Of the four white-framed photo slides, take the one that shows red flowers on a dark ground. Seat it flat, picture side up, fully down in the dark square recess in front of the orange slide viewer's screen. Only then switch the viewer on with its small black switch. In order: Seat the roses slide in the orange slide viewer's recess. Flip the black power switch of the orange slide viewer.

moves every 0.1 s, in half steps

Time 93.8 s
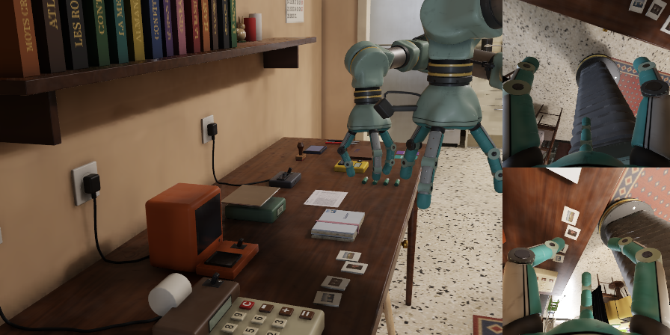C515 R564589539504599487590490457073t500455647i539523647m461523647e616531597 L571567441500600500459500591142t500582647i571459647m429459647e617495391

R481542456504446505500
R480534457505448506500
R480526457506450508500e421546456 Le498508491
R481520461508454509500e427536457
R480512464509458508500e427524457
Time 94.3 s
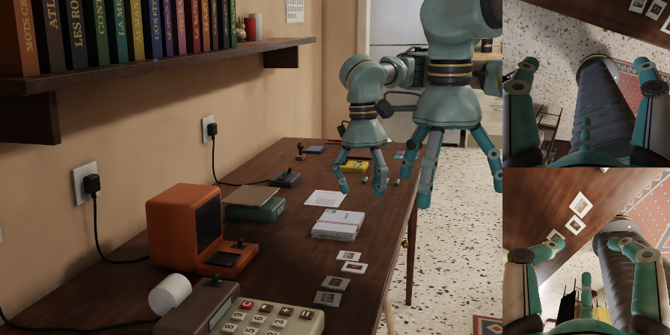C515 R560595530504600493599496490073t500455647i539523647m461523647e604540592 L571567441500600500459500591142t500582647i571459647m429459647e617495391

R480508467509462508500e430514457
R484506474508468506500e441510458
R486504480507474505500e448502466
R491502486507480505500e457504468
R494502492505488503500e464502473
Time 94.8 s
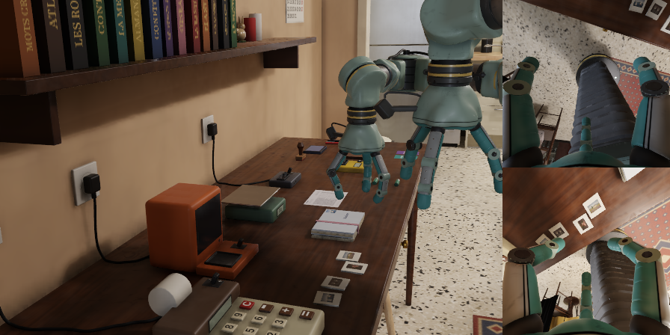C515 R556596524501600499599500511073t500455647i539523647m461523647e596541587 L571567441500600500459500591142t500582647i571459647m429459647e617496391

R497502497503494503500
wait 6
R501504502
hold
hold
hold
hold
R500510503e480510486 L501508504e499514493
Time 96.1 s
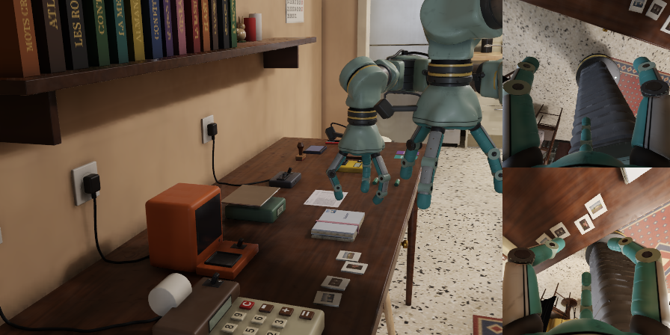C515 R556596524500600500599500512073t500455647i539523647m461523647e594541586 L571567441500600500459500591142t500582647i571459647m429459647e617495391

R500524503e480524486 L501522504e499528493
R501542504e480542486 L503542503e498546491
R501558504e481554484 L503558503e497560490
R501566504e481558484 L501564502e495566488
R501562502e481556484 L500560503e497564490
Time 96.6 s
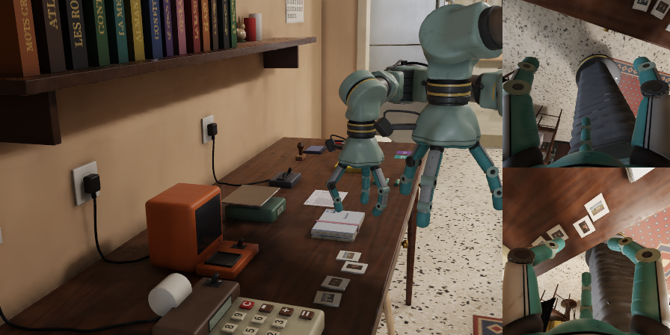C515 R556604524500600500599500512073t500455647i539523647m461523647e594548586 L571575441500600500459500591142t500582647i571459647m429459647e617503391

R501558502e481554484 L500556503e498562491
R501556502e481556484 L503556503e498562491
R501554504e483556486 L503554503e499560493
R501554504e483558486 L503554503e499560490
R501552504e483556486 L501550504e499558493
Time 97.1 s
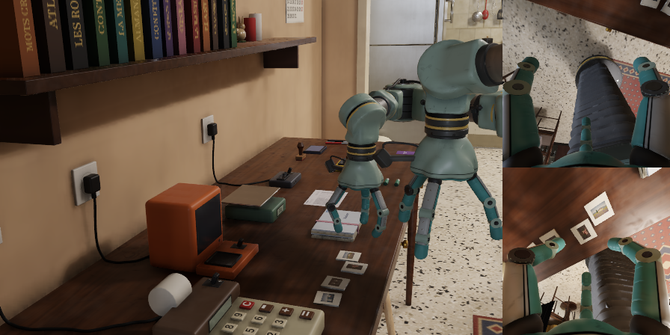C515 R556615524500600500599500512073t500455647i539523647m461523647e594559586 L571586441500600500459500591142t500582647i571459647m429459647e617514391

R501554502e481556484 L503552503e498560491
R501552502e481554484 L503550503e499558493
R501542502e481550484 L503540503e502552493
hold
hold
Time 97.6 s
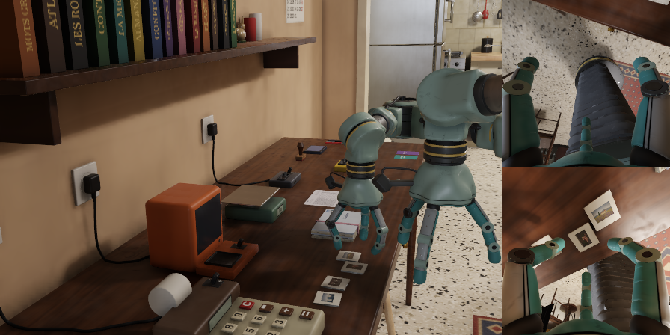C515 R556624524500600500599500512073t500455647i539523647m461523647e594570586 L571595441500600500459500591142t500582647i571459647m429459647e617524391

hold
hold
hold
hold
R501506504
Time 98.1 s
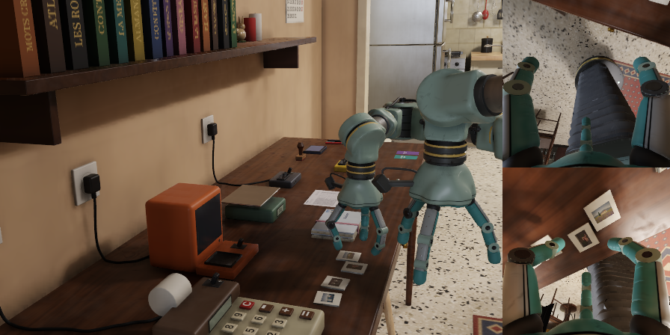C515 R556624524500600500599500512073t500455647i539523647m461523647e594570586 L571595441500600500459500591142t500582647i571459647m429459647e617524391

R501516504
R498528504
R498540504
R500546503500498500500
R500546503
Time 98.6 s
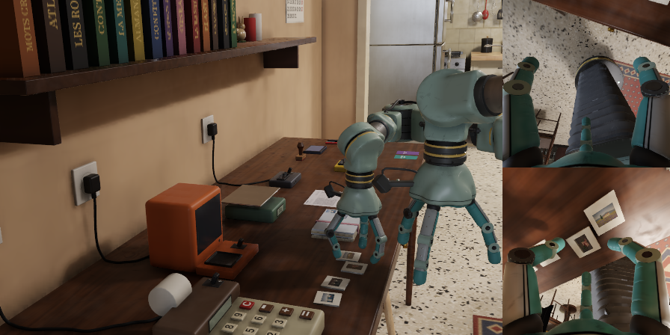C515 R556630524500600500599500513073t500455647i539523647m461523647e594571586 L571595441500600500459500591142t500582647i571459647m429459647e617524391

R503542503
R501536502
R503530503
R501522502
R500518503
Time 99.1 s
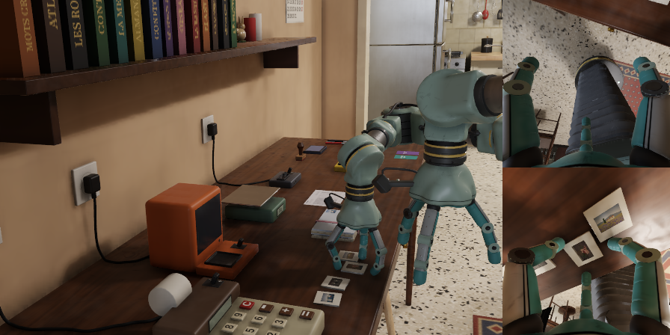C515 R556636524500600500599500513073t500455647i539523647m461523647e594572585 L571595441500600500459500591142t500582647i571459647m429459647e617524391

hold
hold
L500502503
hold
hold
Ri501500500m499499500
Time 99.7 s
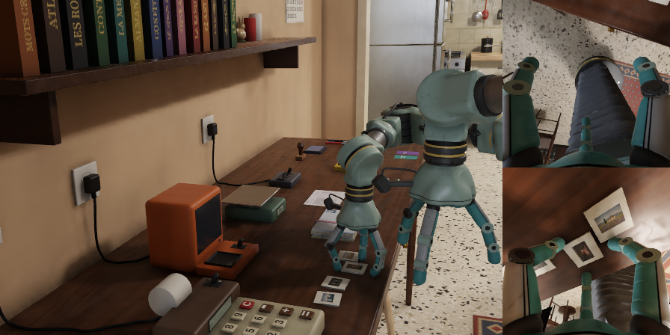C515 R556636524500600500599500513073t500455647i539523647m461523646e594573585 L571595441500600500459500591142t500582647i571459647m429459647e617524391

Rt500509500i493495500m507495500
Rt500512500i490494500m510494500
Rt500512500i490494500m510494500
Rt500513500i490494500m510494500
Rt500511500i490494500m510494500
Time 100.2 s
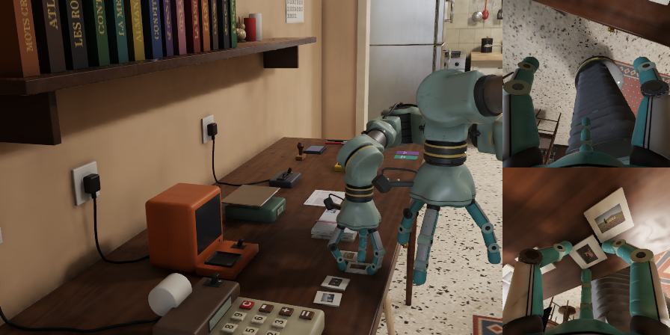C515 R556636524500600500599500513054t500467647i531518647m469518646e594573585 L571595441500600500459500591142t500582647i571459647m429459647e617524391

Rt500502499i496497500m501499500
Rt500503498i497499498m504496498
Rt500505497i495497497m507495497
Ri496498498
Rt500507498i494497498m509494498
Rt500507498i494497498m509494497
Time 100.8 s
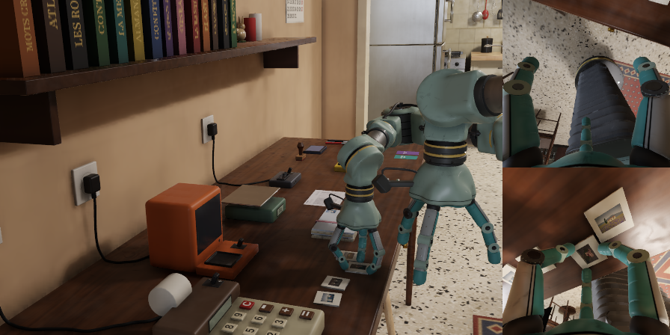C515 R556636524500600500599500513044t500473646i525514645m471518646e594573585 L571595441500600500459500591142t500582647i571459647m429459647e617524391

Rt500507498i493496498m510493497
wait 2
R501502504499514498500
R501494504498530501500
R495482504498542501500
R488470502498546504500
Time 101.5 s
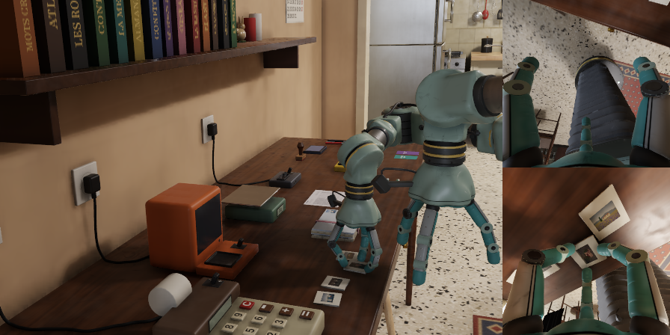C515 R555635524499600500600501498043t500472646i524514645m472518646e594572586 L570595441500600500459500591142t500582647i571459647m429459647e617524391

R477462501497546503500
R463460500497548503500
R448462500497546503500
R435466497498546504500
R422470498498546504500
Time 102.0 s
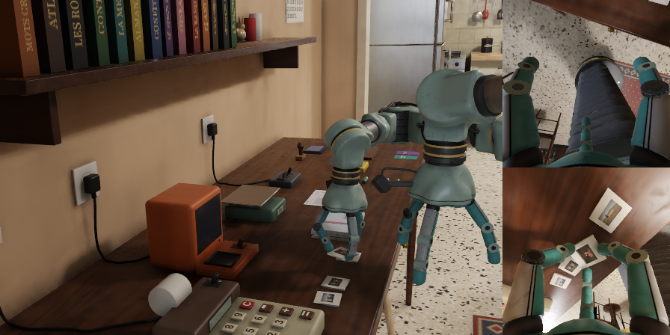C515 R547627523497600499595503468043t500472646i524514645m472518646e591572583 L570595441500600500459500591142t500582647i571459647m429459647e617524391

R417478497500546503500
R411482500500546503500
R409488498498546504500
R409492501498546504500
R409496501498546504500
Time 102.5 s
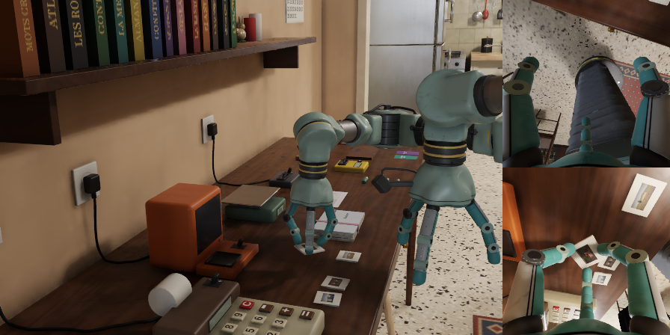C515 R527623523495600499577504437042t500472646i523514645m472518646e582572575 L570595441500600500459500591142t500582647i571459647m429459647e617524391

R408500502498546504500
R408502502498546504500
R410504505500546506500
R414504507500546506500
R421506509500546506500
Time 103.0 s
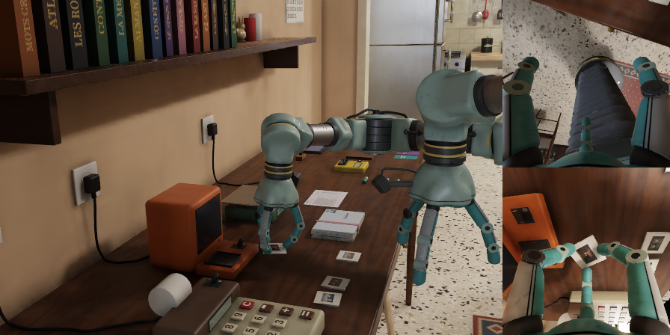C515 R508623523492600501552505415042t500472646i523514645m472518646e573573564 L570595441500600500459500591142t500582647i571459647m429459647e617524391

R427508509498548504500
R435508510498548504500
R442508509498546504500
R452508509498544504500
R458510509498540504500
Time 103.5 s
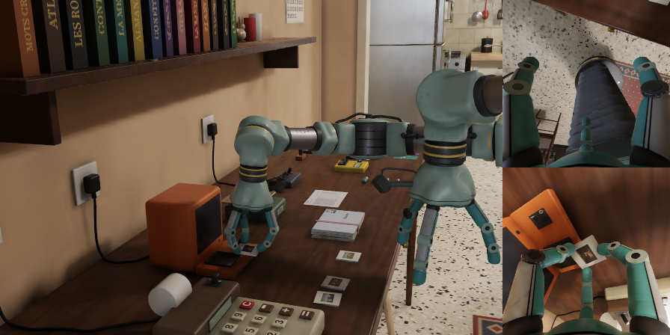C515 R495624525491600502522504403042t500472646i523514645m472518646e567573553 L570595441500600500459500591142t500582647i571459647m429459647e617524391

R467510510500530503500
R472508510
R481506508
R490506506
R494504505
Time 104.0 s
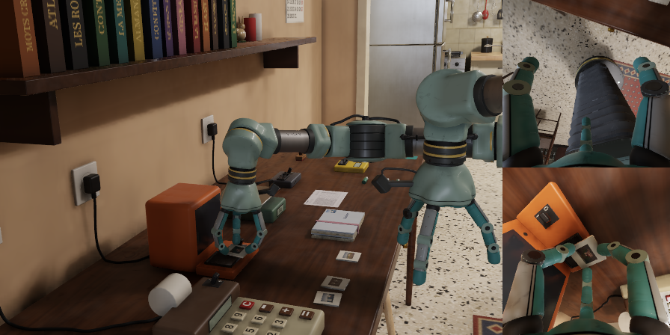C515 R490625526490599503512505401042t500472646i523514645m472518646e564573546 L570595441500600500459500591142t500582647i571459647m429459647e617524391

hold
R501502502
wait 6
R504502502
hold
hold
R494504505
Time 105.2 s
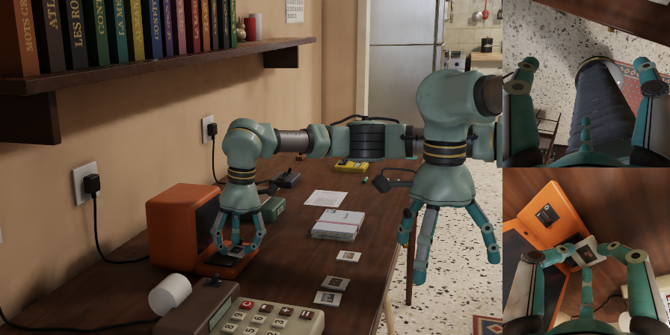C515 R489625526490599504512505401042t500472646i523514645m472518646e564573546 L570595441500600500459500591142t500582647i571459647m429459647e617524391

R484506509500498500500
R476510512500496500500
R475512513
R479518512500496500500
R486520509
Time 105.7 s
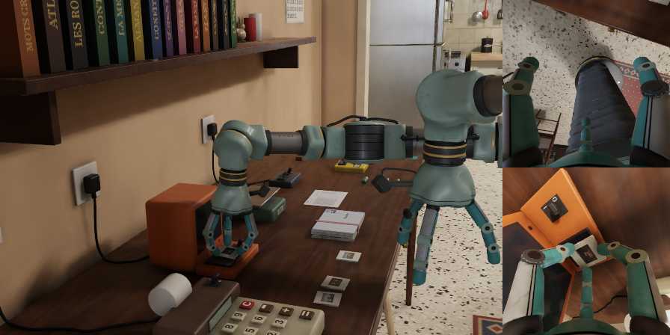C515 R484626528490599503514504401042t500472646i523514645m472518646e561572538 L570595441500600500459500591142t500582647i571459647m429459647e617524391

R495522507500498500500
R501520504
R505518503
R508514504500500500500
R508510501
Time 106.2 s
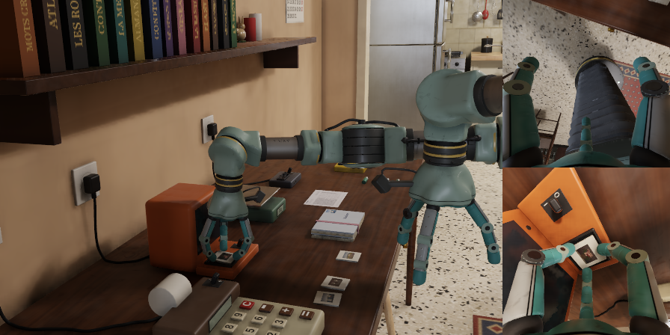C515 R483630529491600503515505401042t500472646i523514645m472518646e560573533 L570595441500600500459500591142t500582647i571459647m429459647e617524391

hold
hold
hold
R510502502t500507498
Rt500503499i499500500m506495498
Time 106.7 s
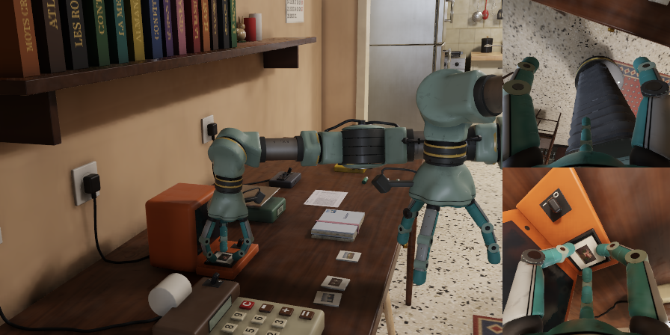C515 R483630529491600503515505401041t500472646i522513645m472518646e560573532 L570595441500600500459500591142t500582647i571459647m429459647e617524391

R510498502t500496500i505503501m500498499
R510496502t500492500i509506502m496500500
R508490501t500491501i511506502m495501501
R511488501i510506502
R523484496497500500500t500498500i504502500
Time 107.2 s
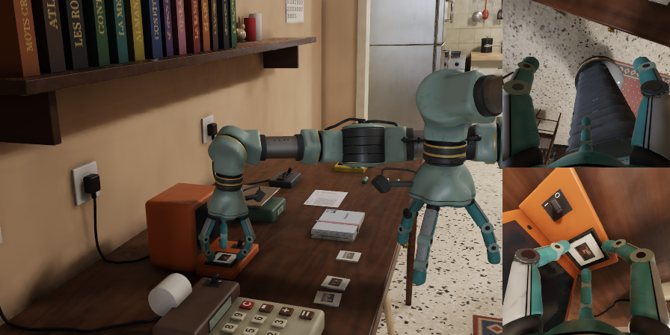C515 R483629529491600503515505401057t500463647i532518647m469518647e560572533 L570595441500600500459500591142t500582647i571459647m429459647e617524391

R537484495493498498500
R559488502492498496500i499499500
R576496512490498495500
R579504528490498495500
R565510540489498493500
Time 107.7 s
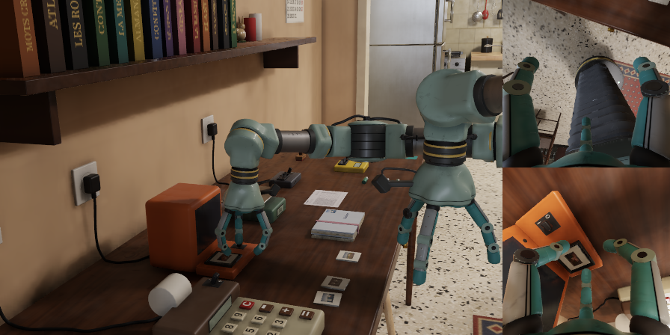C515 R493626529493600499516500401058t500463646i532519647m468518647e567574552 L571595441500600500459500591142t500582647i571459647m429459647e617524391

R540514545488498495500
R519514539489498493500
R506512526490498495500
hold
R502504506497500500500
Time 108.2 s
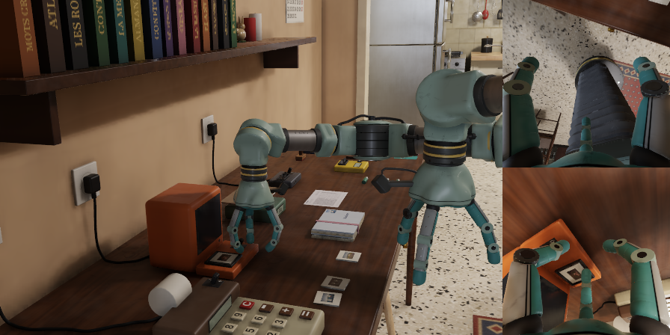C515 R498628535496600492517493402058t500463646i532518647m468518647e570576558 L570595441500600500459500591142t500582647i571459647m429459647e617524391

hold
hold
hold
R492502506
R484502509500500497500
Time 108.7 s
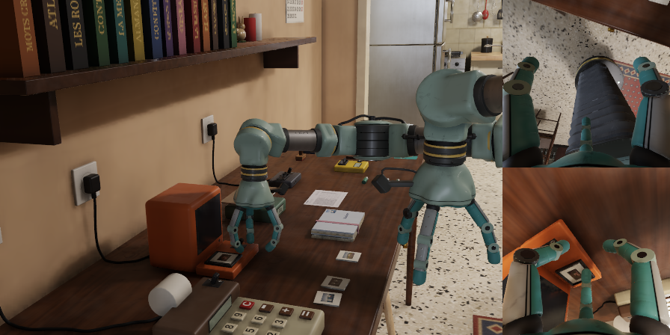C515 R498628536496600492517493402058t500463646i532518647m468518647e570576558 L570595441500600500459500591142t500582647i571459647m429459647e617524391

R479502510
R482502510
R486502509
R489502509
hold
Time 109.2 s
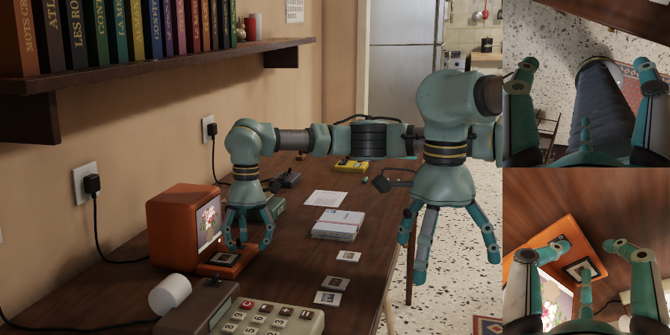C515 R494628537497600492517492402058t500463646i532518647m468518647e567574552 L570595441500600500459500591142t500582647i571459647m429459647e617524391

R501502502
R517502496
R531504490
R530504493
hold
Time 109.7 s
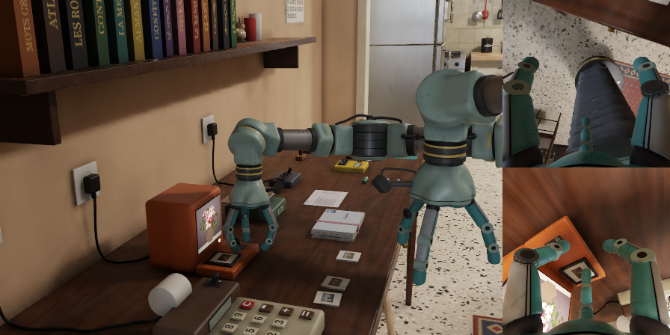C515 R496628537497600492517493402058t500463646i532518647m468518647e569575556 L570595441500600500459500591142t500582647i571459647m429459647e617524391

hold
hold
R503502500
hold
R516490497t500491500i507504500m492504500
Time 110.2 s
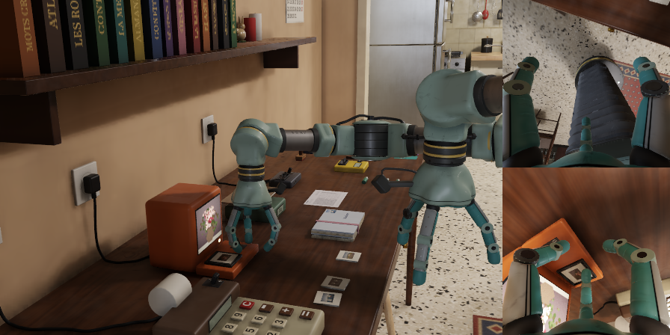C515 R497628536497600492517493402058t500463646i532518647m468518647e569575557 L570595441500600500459500591142t500582647i571459647m429459647e617524391

R539472488503500500500t500484500i514508500m486508500
R561452482506500498500
R573438478
R573434478507500496500
R563434478506500498500i501501500
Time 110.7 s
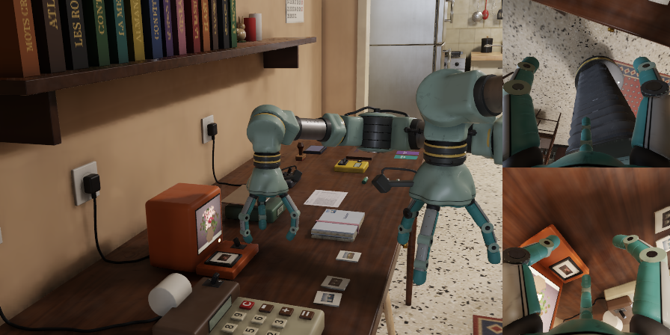C515 R508619532498600495517496402089t500448646i546526647m455526647e574572565 L571595441500600500459500591142t500582647i571459647m429459647e617524391

R553440482507500496500
R544448487506500495500
R532464491505500496500
R520480496
hold
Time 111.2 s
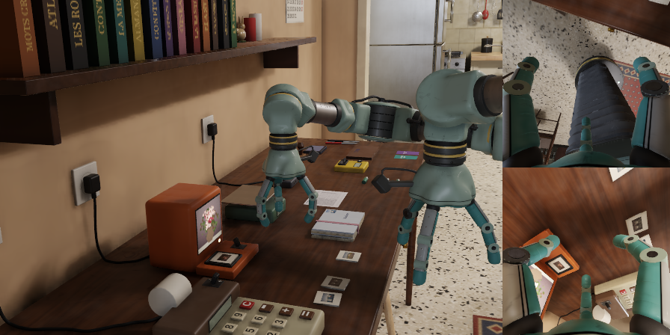C515 R516609529500600500517500401089t500447646i546527647m455526647e576566568 L570595441500600500459500591142t500582647i571459647m429459647e617524391

hold
hold
hold
hold
hold
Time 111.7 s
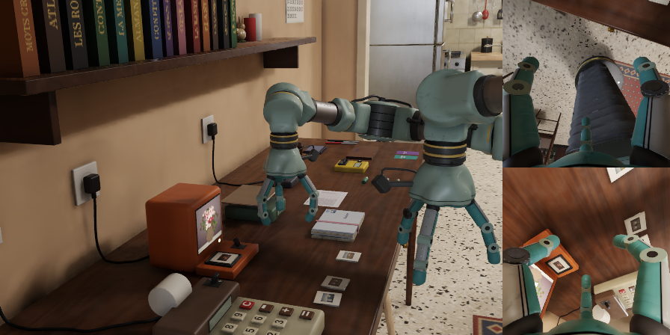C515 R516608529500600500517500401089t500447646i546527647m455526647e576566568 L570595441500600500459500591142t500582647i571459647m429459647e617524391

hold
hold
hold
hold
hold
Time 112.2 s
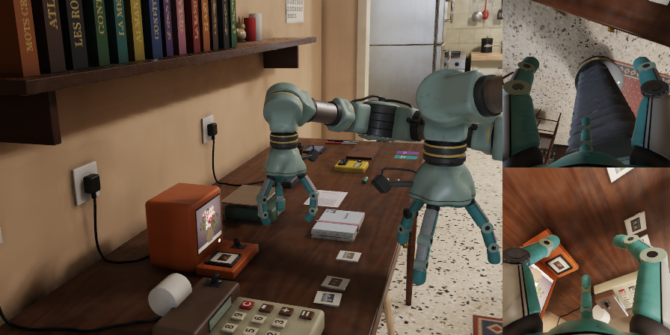C515 R516608529500600500517500401089t500447646i546527647m455526647e576566568 L570595441500600500459500591142t500582647i571459647m429459647e617524391

done
